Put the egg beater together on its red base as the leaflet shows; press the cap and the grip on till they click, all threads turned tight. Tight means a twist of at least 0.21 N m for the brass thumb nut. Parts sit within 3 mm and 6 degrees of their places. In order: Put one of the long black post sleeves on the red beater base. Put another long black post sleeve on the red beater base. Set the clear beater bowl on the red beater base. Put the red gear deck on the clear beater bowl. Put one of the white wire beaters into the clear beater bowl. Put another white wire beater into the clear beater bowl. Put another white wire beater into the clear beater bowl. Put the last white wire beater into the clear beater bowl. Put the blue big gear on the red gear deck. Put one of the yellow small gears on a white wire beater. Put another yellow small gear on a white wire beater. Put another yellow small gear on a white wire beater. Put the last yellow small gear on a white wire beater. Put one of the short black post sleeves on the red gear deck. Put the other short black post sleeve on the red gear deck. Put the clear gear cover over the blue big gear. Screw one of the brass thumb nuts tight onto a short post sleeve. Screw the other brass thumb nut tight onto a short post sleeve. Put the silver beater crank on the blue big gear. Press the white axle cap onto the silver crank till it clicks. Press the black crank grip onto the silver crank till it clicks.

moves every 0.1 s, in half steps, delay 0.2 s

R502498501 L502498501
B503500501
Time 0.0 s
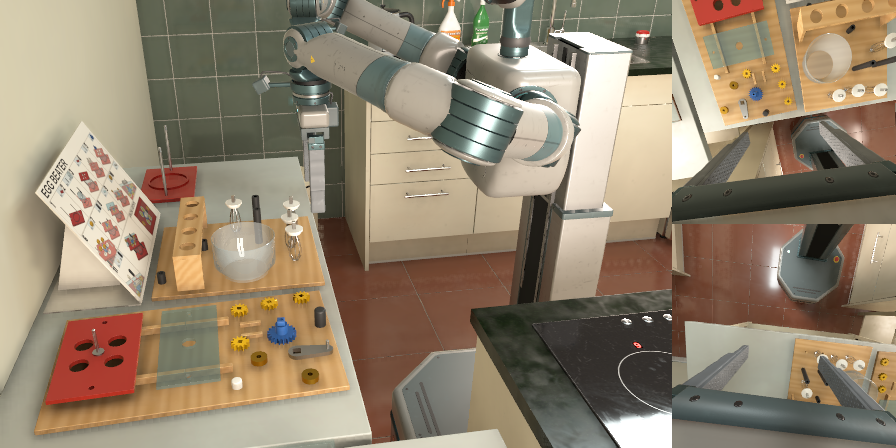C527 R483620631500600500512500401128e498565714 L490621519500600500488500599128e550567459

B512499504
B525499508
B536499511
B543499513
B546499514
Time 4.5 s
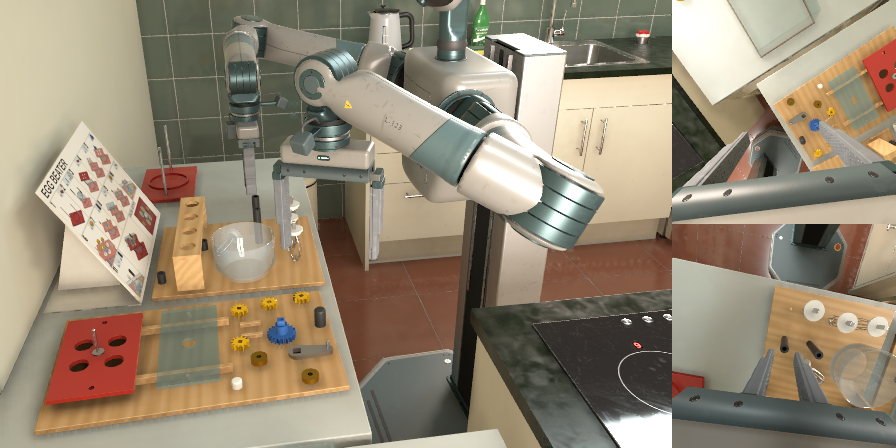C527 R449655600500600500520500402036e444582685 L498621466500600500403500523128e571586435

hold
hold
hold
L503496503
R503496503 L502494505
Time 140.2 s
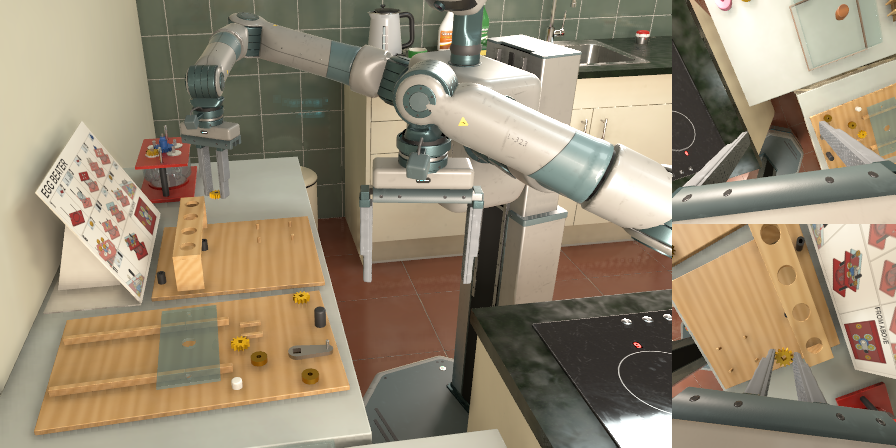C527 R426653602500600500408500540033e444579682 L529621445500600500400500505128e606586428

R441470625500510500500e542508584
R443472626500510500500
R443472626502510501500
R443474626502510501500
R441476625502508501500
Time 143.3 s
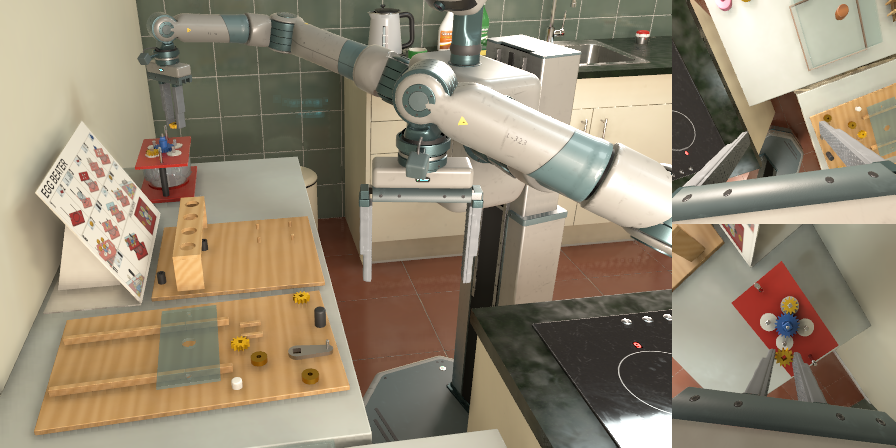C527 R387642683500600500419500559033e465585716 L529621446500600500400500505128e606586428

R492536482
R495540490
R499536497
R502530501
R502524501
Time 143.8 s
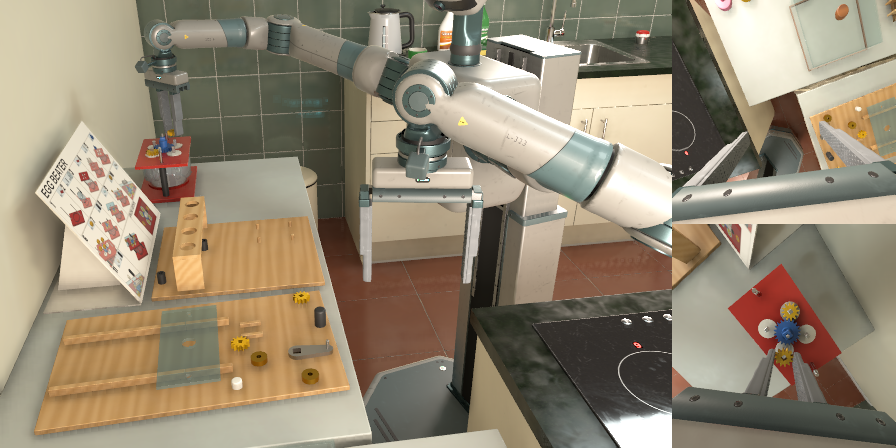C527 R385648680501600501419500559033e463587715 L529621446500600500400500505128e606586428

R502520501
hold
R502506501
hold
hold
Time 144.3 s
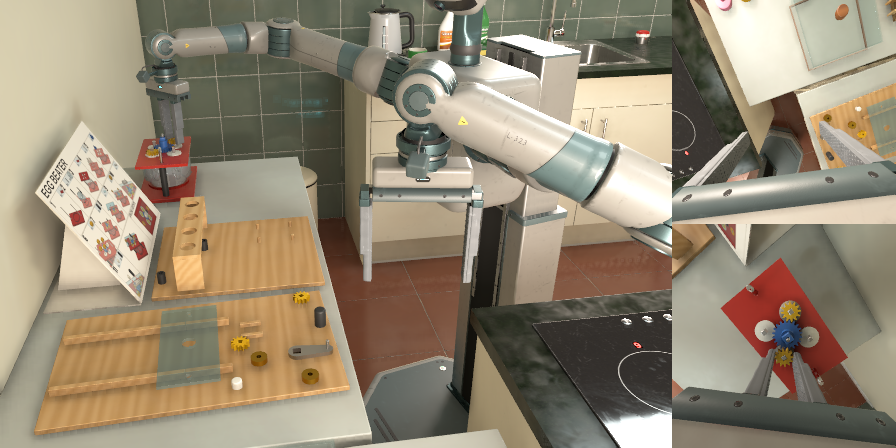C527 R385653680500600500419500559033e463589715 L529621446500600500400500505128e606586428

hold
R503504499
R503510499
R503510499
R502506501500500500510
hold
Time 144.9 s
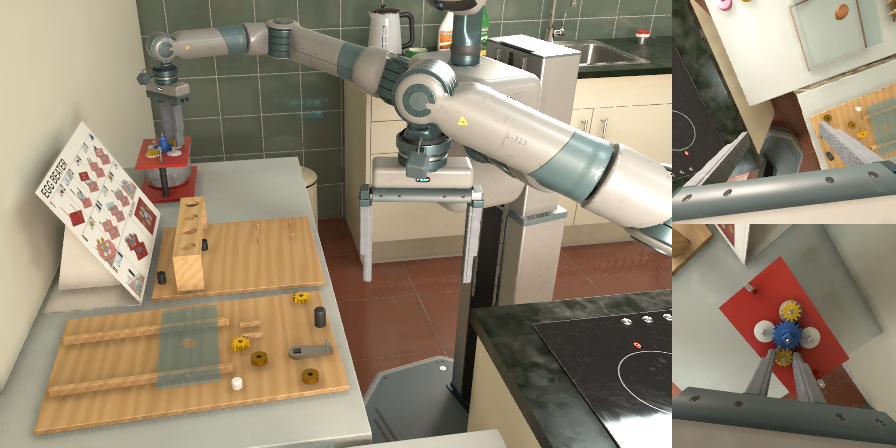C527 R385655680500600501419500559033e463589715 L529621446500600500400500505128e606586428

hold
hold
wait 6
R504476501
R505454498500502500500
R518434475500506500500
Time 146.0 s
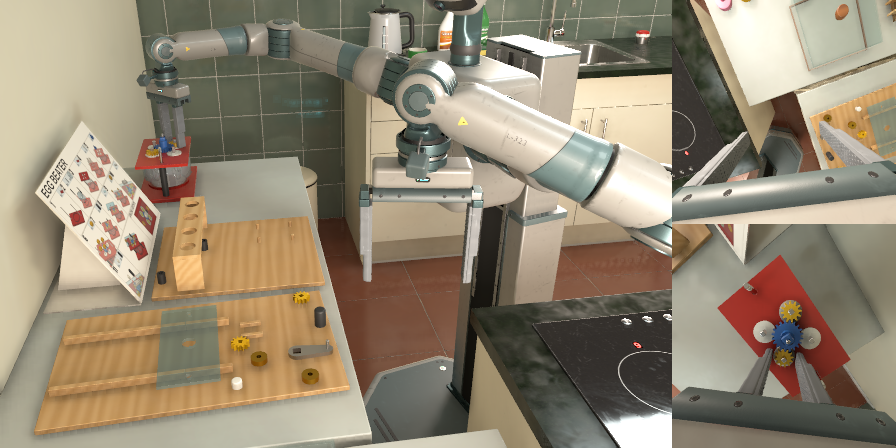C527 R385655680501600501419500559043e463589715 L529621446500600500400500505128e606586428

R535430447500512500503e500470494
R555444416500518500500e498472493
R568464397500520500500e498478493
R575486389500520500500e493486489
R576498385500520500500e490488486
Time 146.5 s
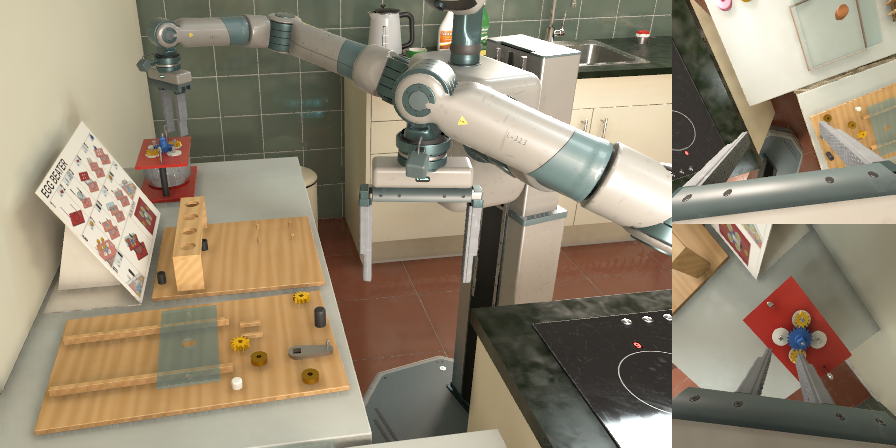C527 R394643666500600501426499567046e463584715 L529621446500600500400500505128e606586428

R576504385498522499500
R577508383498522499500
R577512383498522499500
R577514383498520499500
R577516383499520497500e466482449
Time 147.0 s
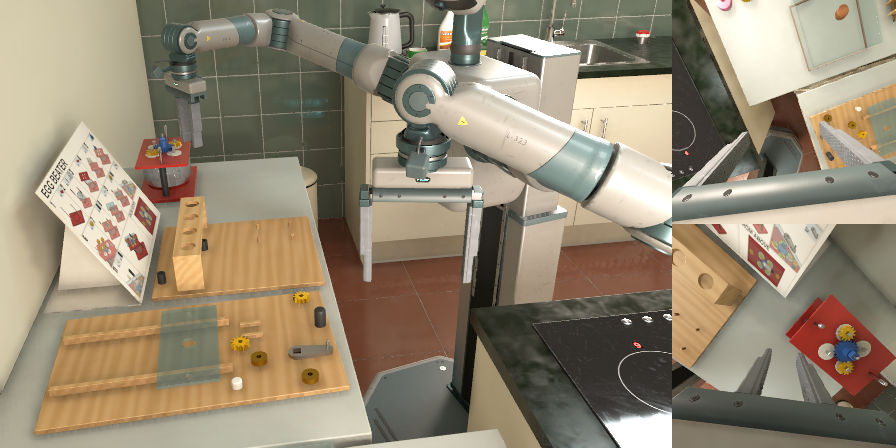C527 R408644644499600501436499577046e460582711 L529621446500600500400500505128e606586428

R576518385499520497500e464476442
R576518385498520499500
R576518385498520499500
R576520385498522499500
R576522387498522499500
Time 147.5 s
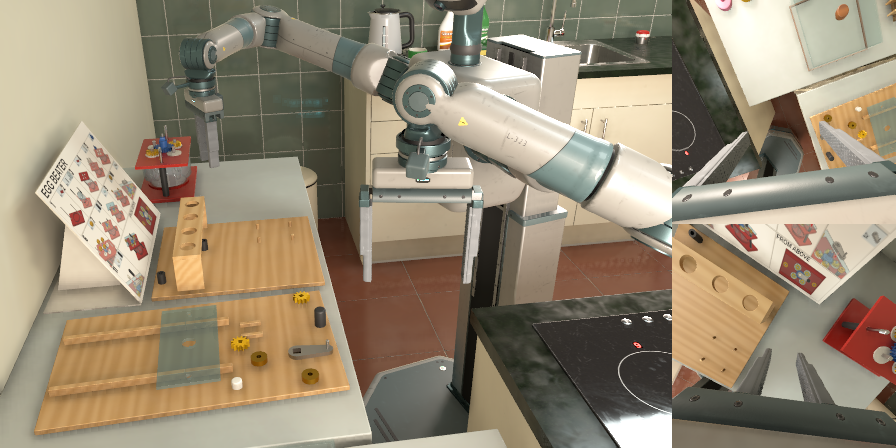C527 R426648616500600501450499586046e453578698 L529621445500600500400500505128e606586428

R574522387498522499500e458484406
R576524387498520499500e461482398
R576524387498520499500e463484393
R576526387498520499500e466490385
R573526388498522499500e470492378
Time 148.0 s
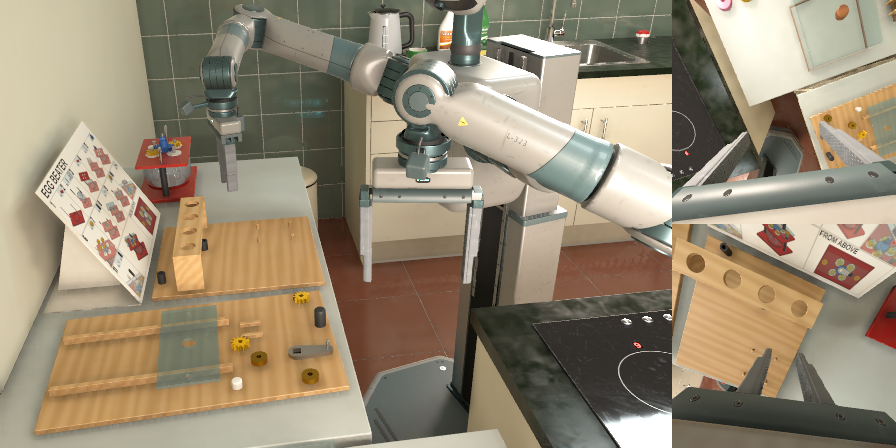C527 R442653591500600501464499593046e444574677 L529621445500600500400500505128e606586428

R573526388498522499500
R573526388498520499500
R575528389498520499500
R575530389498520499500
R572530390497520501500e502504362
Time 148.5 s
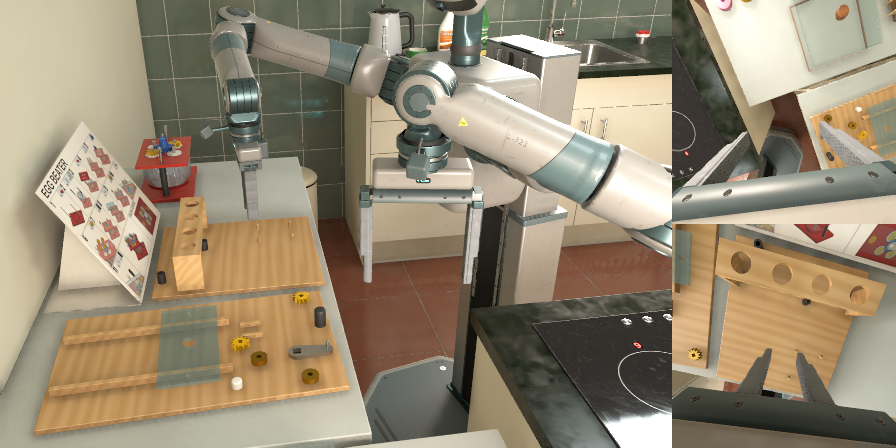C527 R456659569500600501478499597046e438573650 L529621445500600500400500504128e606586428

R573530388497522501500
R574532391497522501500
R574534391498520499500
R572534392498520499500
R572536392498520499500
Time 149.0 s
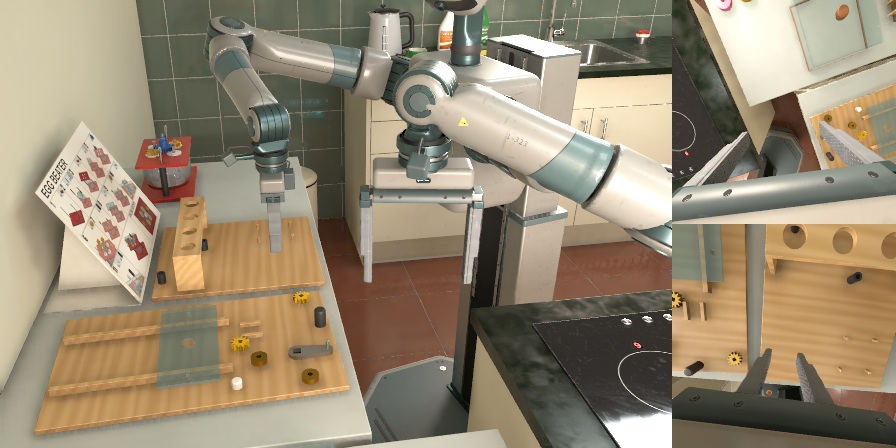C527 R471666545500600501493499600046e440574620 L529621445500600500400500505128e606586428

R568536397497520501500
R556532416497516501500
R541524441497512501500
R523514468e516510461
R511506487e509502480
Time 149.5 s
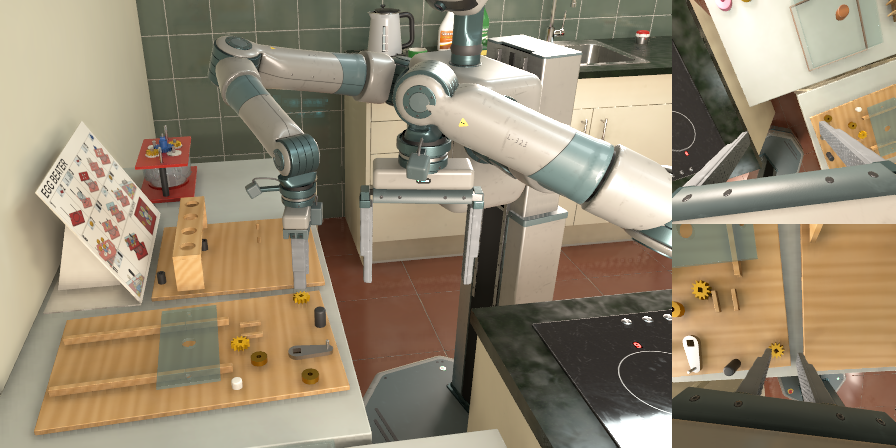C527 R484674523500600500507500600046e447580597 L530621445500600500400500505128e606586428

hold
hold
hold
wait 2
R499498504
hold
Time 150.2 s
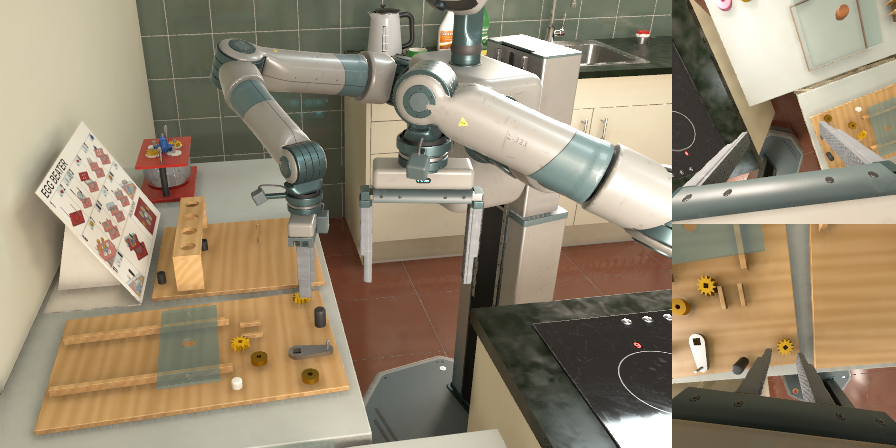C527 R485674522500600500508500600046e448580594 L529621445500600500400500505128e606586428

hold
hold
R492506504
R485514505
R483524505500502500500
R488528504
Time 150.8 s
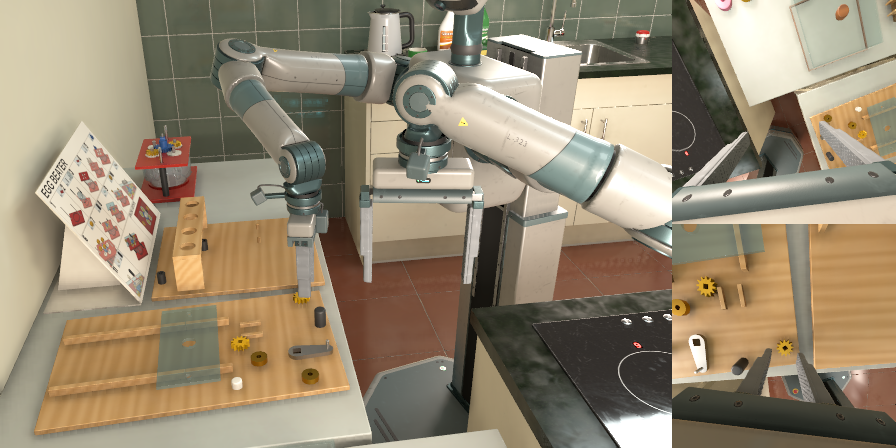C527 R484675523500600500508500600046e448581595 L529621445500600500400500505128e606586428

R495526502
R499520502500500500500
hold
hold
hold
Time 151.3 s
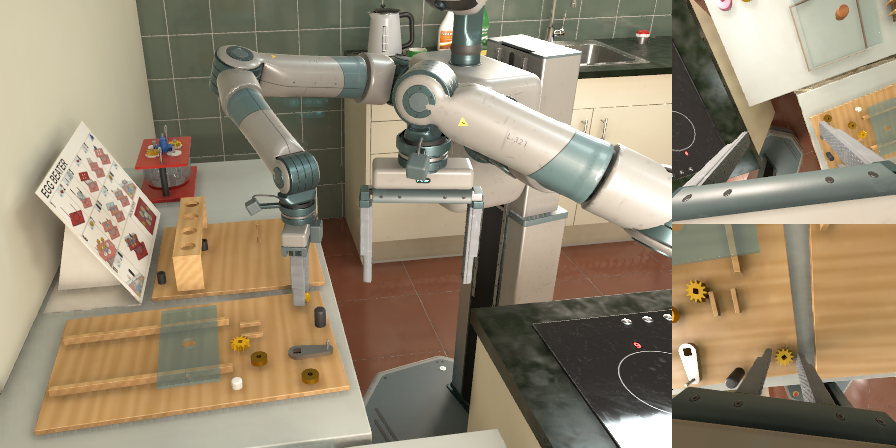C527 R482681523500600500508500600046e447584595 L529621445500600500400500505128e606586428

R501498503500500500481
hold
hold
hold
R501498503500500500493
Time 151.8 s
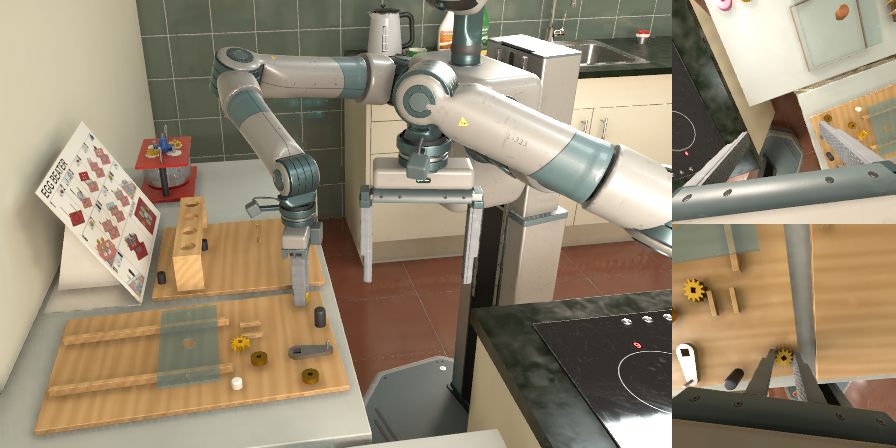C527 R482681523500600500508500600033e447584595 L529621445500600500400500505128e606586428

R501498503500500500504
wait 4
R493484512
R485470529500502500500
R467456556500506500500
R450454584500510500500
R435452602500512500500
R429456610500512500500
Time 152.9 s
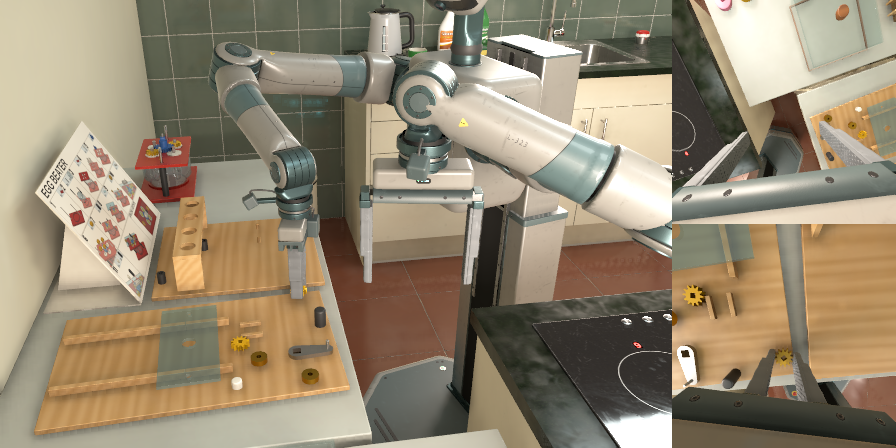C527 R477675530500600500511500599033e444580604 L529621445500600500400500505128e606586428

R429456612500512500500
R431460613500512500500e483470628
R430460615502512501500
R430462615503512499500
R428462614503512499500
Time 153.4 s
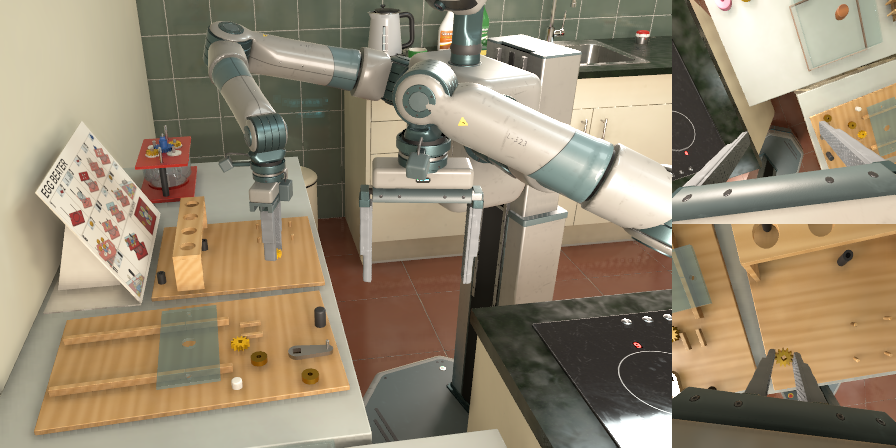C527 R462666554500600499520501598033e439573632 L529621445500600500400500504128e606586428

R428464614502512501500
R428464614500514500500
R428464614500512500500
R428464614500512500500e524496620
R427466616502512501500e529496613
